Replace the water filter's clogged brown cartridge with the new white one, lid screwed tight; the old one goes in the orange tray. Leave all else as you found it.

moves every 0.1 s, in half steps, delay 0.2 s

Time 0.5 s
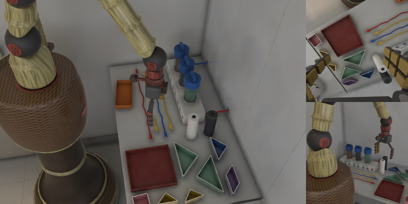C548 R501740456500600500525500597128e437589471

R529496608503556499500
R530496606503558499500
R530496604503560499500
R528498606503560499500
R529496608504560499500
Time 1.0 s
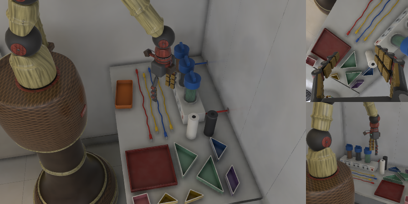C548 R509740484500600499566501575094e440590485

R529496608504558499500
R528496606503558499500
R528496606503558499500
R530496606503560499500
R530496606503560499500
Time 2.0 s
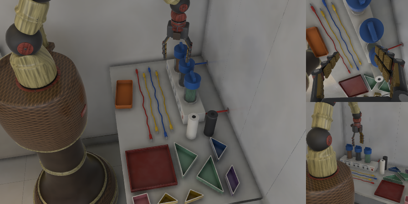C548 R525740537499600499598500482094e450600512

R529496604501558498500
R527498603503552499500
R524504598503542499500
R520514575503526499500
R512524545503512499500
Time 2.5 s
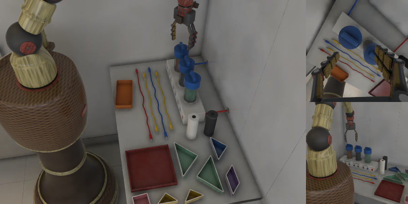C548 R535741568499600499574500432094e456611526

R504520518
R501506504
R496496499501500498500
hold
hold
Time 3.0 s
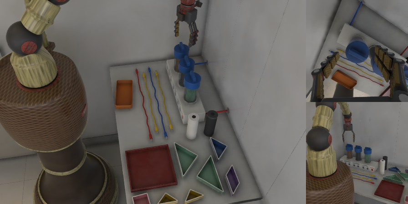C548 R538745577499600500568500426094e459619533

hold
hold
hold
R496492494
hold
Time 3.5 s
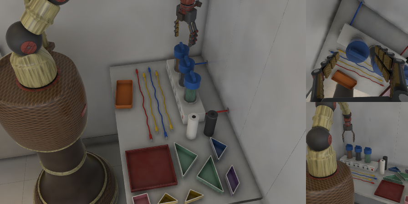C548 R537745577500600499568500426094e459618533

hold
hold
hold
R491508495
R487524489
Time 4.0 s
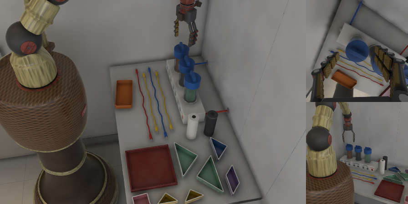C548 R537745577500600499568500426094e459618533

R484544486
R485552488
R488550491
R495538496
R496528499
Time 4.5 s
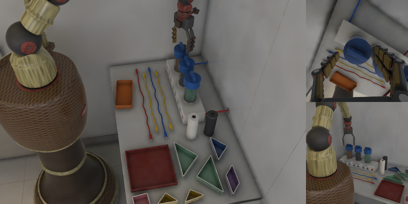C548 R535754575499600499568500426094e460621533

R494522498
R496510499
hold
R499494497
hold
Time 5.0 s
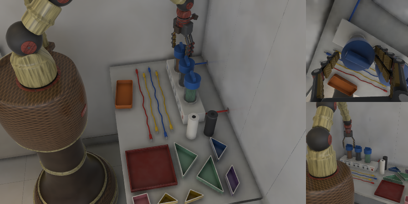C548 R534762575499600499568500426094e462625534

hold
hold
R496496499501500498474
hold
hold
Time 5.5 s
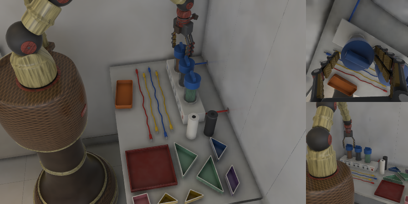C548 R534761575500600499568500426094e462625534

hold
hold
hold
hold
R496498501
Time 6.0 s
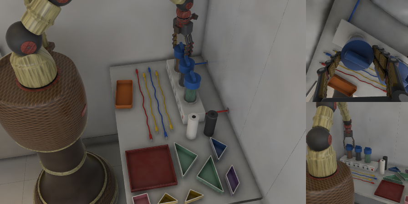C548 R534761574500600499568499426080e462625534

hold
hold
R496498501501494503500
R496498501501480503500
R496498501500460500500
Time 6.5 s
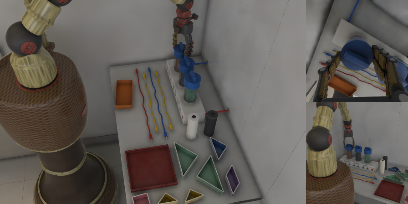C548 R535761574500600499568499426078e462625534

R496498501500440500500
R496498501499422502500
R496498501499404502500
R495498502500394500500
R493498502500392500500
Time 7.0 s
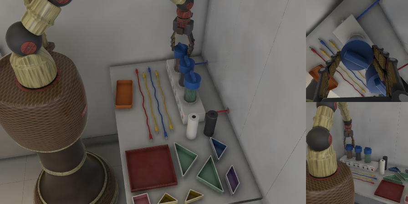C548 R535761574500600499594500466078e462625534

R493498502500392500500
R493498502498390499500
R493498502498390499500
R491498501498392499500
R491498501499392502500
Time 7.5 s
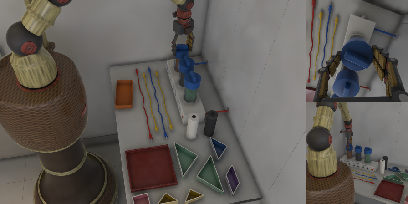C548 R535761574500600500587500550078e462625534

R491498501499392502500
R491498501497390501500
R490498498497390501500
R490498498497392501500
R490498498497392501500
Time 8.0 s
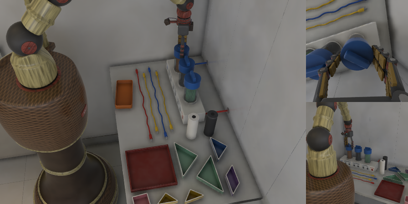C548 R535761575501600501498499600078e462624534

R490498498496392501500
R490498498496392501500
R491498497496392499500
R491498497494390498500
R491498497494390498500
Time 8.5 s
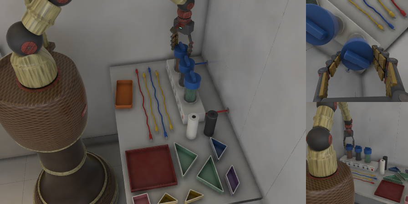C548 R535761575500600502417499555078e462624533

R492498497497392497500
R492498497497392497500
R492498497497392497500
R492498497499390496500
R495498496499390496500
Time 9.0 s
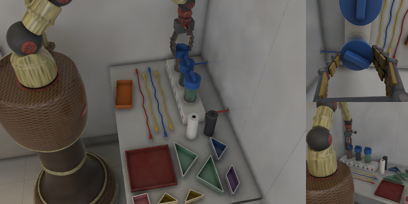C548 R535761575498600500407499462078e462625533

R495498496501392498500
R494498498501392498500
R494498498501392498500
R494498498501392498500
R496498499501414498500
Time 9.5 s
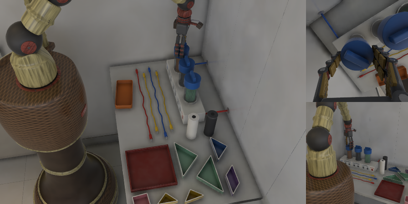C548 R535760575499600499480499402078e462625534

R496498499501456498500
hold
hold
R496498499501500498510
hold
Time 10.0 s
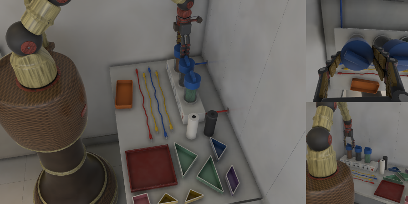C548 R535760575499600499527500404078e462625534

hold
hold
hold
hold
R499496497502508501500
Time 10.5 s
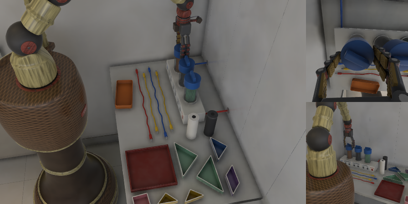C548 R534761575500600499528499404087e461625534

R499496497502544501500
R498496499500582500500
R496496499500602500500
R496496499501606498500
R497496497501606498500
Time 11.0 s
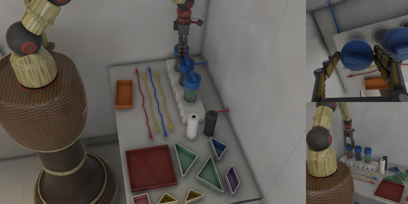C548 R535761575499600500489500401088e462625534

R499496497502606501500
R499496497502606501500
R499496497500606500500
R496496499500606500500
R496496499501606498500
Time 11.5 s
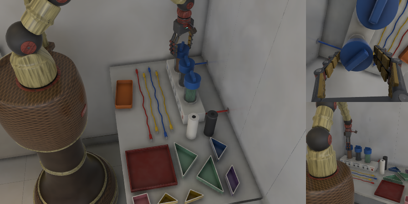C548 R535761574499600500412500453088e462625533

R496496499501606498500
R498494499502606501500
R499494497502606501500
R499496497500606500500
R499496497500606500500
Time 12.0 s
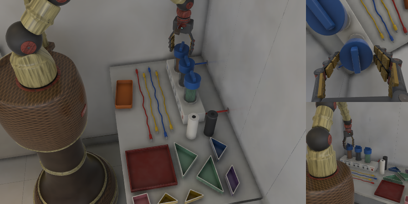C548 R535761575500600500411500545088e461625534

R498496499503606499500
R497496497503606499500
R497496497500598500500
R496494499500564500500
hold
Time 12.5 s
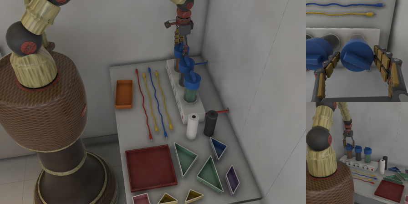C548 R535761574500600500486500599088e461625533

Re514508507
R499496497
hold
R497496497500500500480
hold
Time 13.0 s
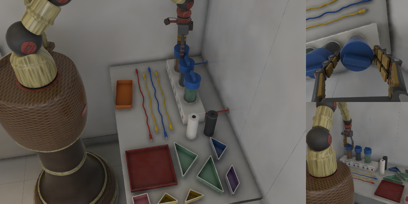C548 R535761575500600500504500600088e462625534

R496496499
hold
hold
hold
hold
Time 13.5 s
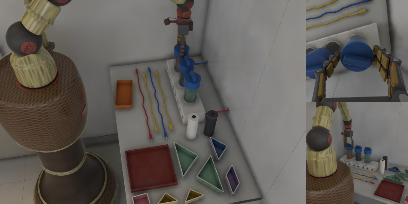C548 R535761575500600500505500600084e462625534

hold
R498496499500492500500
R498496499500458500500
R498496499500418500500
R498496499500398500500
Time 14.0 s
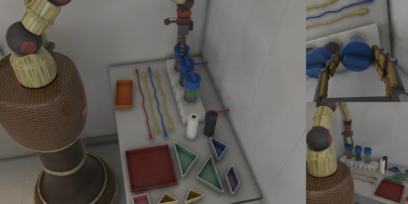C548 R535761575500600500499500600078e462625534

R498496499500394500500
R498496499498394499500
R498496499498394499500
R498496499498394499500
R496496499498394499500
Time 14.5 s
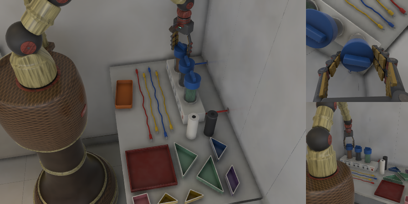C548 R535761574500600500420500560078e462625534

R496496499498394499500
R496496499498394499500
R496496499498394499500
R496496499500394500500
R496496499500392500500
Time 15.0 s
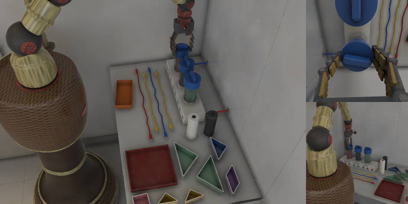C548 R535760574499600500405500469078e462625534

R496496499500392500500
R496496499498394499500
R496496499498394499500
R496496499498394499500
R496496499498402499500
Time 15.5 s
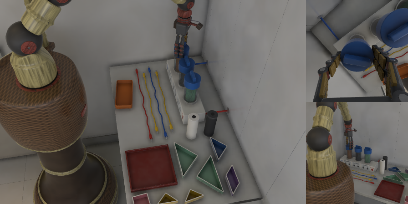C548 R535760575500600500471500404078e462625534

R496496499498438499500
R496496499498476499500
hold
hold
R494496498498500499510
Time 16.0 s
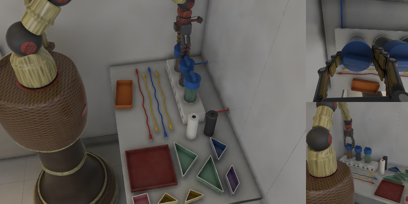C548 R535760575499600500527501404078e462625533

hold
hold
hold
hold
hold
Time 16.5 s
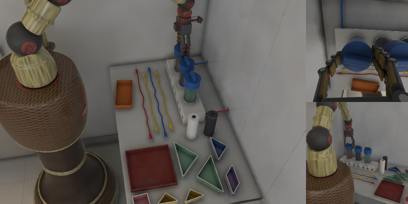C548 R535760575499600500528501404078e462625533

R499496497
hold
R499496497500506500500
R499496497500542500500
R497496497501582498500
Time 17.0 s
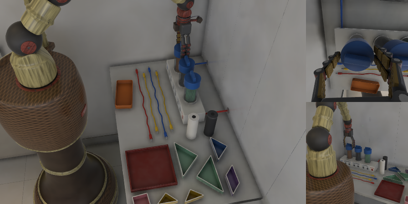C548 R535760575500600500527500404088e462625534

R497496497501602498500
R496496499503606499500
R498496499502606501500
R499496497502606501500
R499494497500606500500
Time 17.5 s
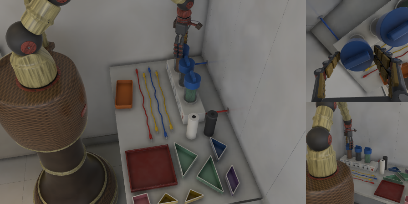C548 R535760575500600500453500412088e462625534

R496496499500606500500
R496496499500604500500
R496496499501604498500
R499496497501606498500
R499496497502606501500
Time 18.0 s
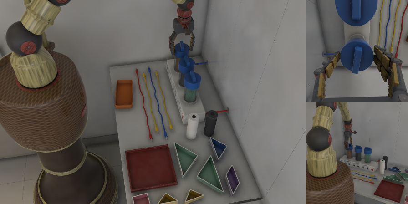C548 R535760575500600500401500488088e462625534

R499496497502606501500
R498496499502606501500
R496496499500606500500
R496494499500604500500
R496494499501604498500
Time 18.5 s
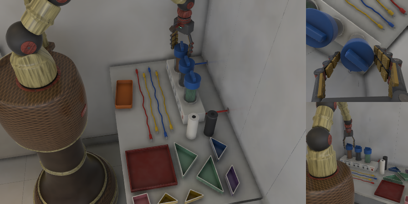C548 R535760575500600500433499574088e462625533

R499494497501598498500
R497496497500564500500
Re513506505
hold
hold
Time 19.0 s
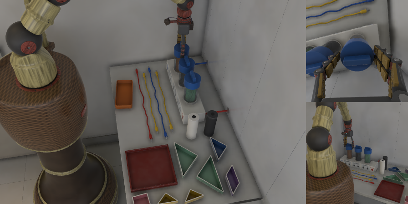C548 R535760574500600500503500600088e461625534

R498496499501500498480
hold
hold
hold
R497496497
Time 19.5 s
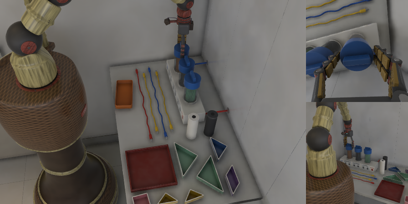C548 R535760575501600500503500600088e462624534

hold
hold
hold
R496496499500492500500
R496496499500458500500
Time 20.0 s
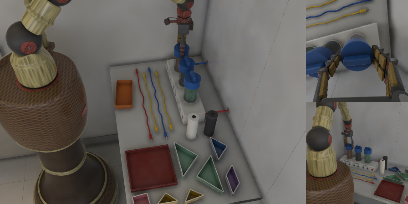C548 R535760575501600500503500600079e462624534

R496496499499420502500
R496496499499398502500
R497496497500394500500
R497496497500394500500
R497496497498394499500
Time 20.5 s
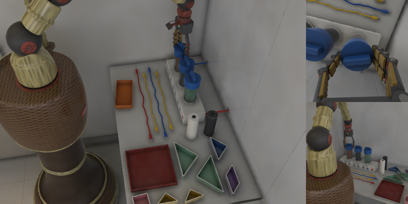C548 R535760575500600500447500585078e462624534

R497496497498394499500
R497496497498394499500
R497496497498394499500
R497496497498394499500
R497496497498394499500
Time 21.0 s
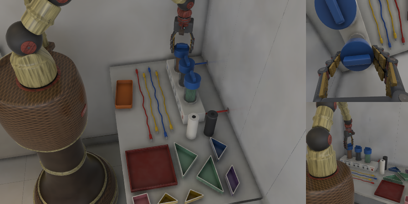C548 R535760575499600501400499506078e462624533

R499496497498394499500
R499496497499394497500
R499496497499394497500
R499494497499394497500
R499494497499394497500
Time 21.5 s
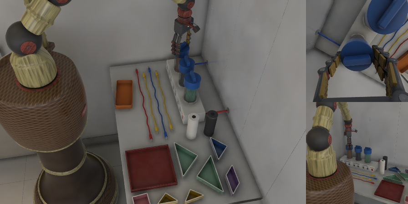C548 R535760575499600501438500422078e462625533

R499494497499394497500
R499492497499402497500
R501490498499438497500
R499488497499476497500
hold
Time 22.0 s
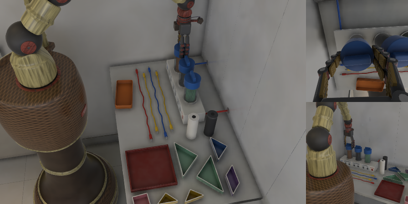C548 R535760575499600500517500401078e462624533

R499492497500500500500
hold
R498496499
hold
hold
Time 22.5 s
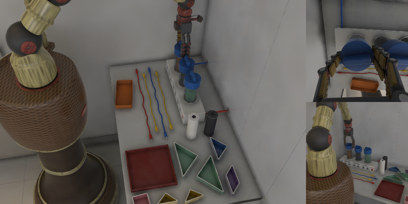C548 R535759574499600500528500404078e462624533

hold
R498494499
hold
hold
R496474499
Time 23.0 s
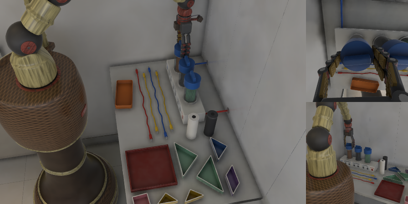C548 R535759575499600500528500404078e462624533

R496452499
R491426490501502498500
R480418478500504500500
R461434456500510500500
R443464435499514502500
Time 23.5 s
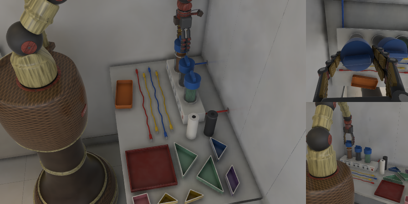C548 R534749574500600500527500404078e459619532

R431498420499518502500
R428516417499522502500
R426532416499522502500
R428538417499522502500
R430544417500522500500
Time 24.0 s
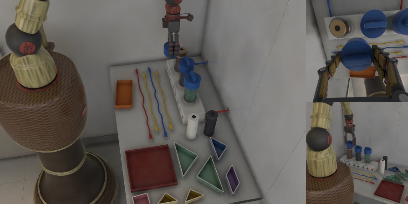C548 R521744558500600500514500401078e449604522

R431546420500522500500
R431548420498522499500
R430550422497522501500
R430552422499522502500
R432552422500524500500
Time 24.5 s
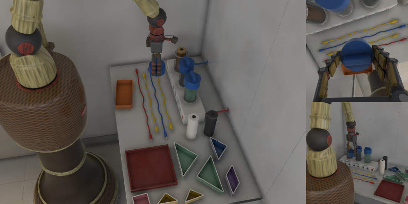C548 R501758535500600500491500400078e445601514

R435554421500524500500
R434556423498522499500
R437562426498522499500
R438568431500522500500
R444576437500520500500
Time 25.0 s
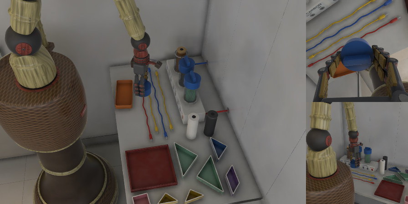C548 R484773516500600500471500404078e447604506

R450584444497518501500
R464592457498514499500
R476592472
R488574487500502500500
R495554496500500500500
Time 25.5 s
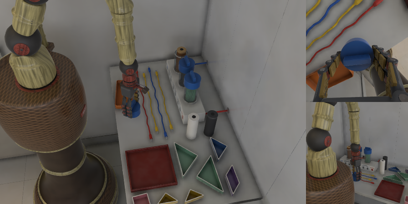C548 R472795502500600500456500410078e458619500

R500534500
R498524499
R498512499
hold
hold
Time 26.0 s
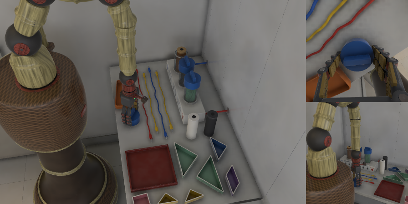C548 R471807501499600500456500410079e461633499

R500498500
hold
hold
hold
hold
